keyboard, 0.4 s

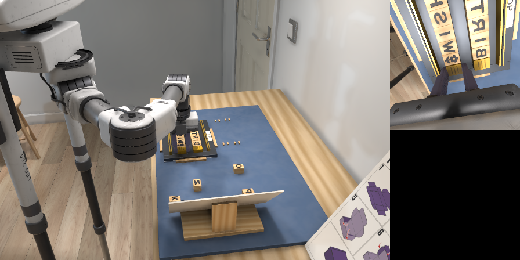R -60 635 975, 0 100 0, 99 0 12, 29. Base. Camera 677, -1 50 86, 100 3 0

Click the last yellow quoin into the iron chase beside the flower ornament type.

> f8 s1 x28
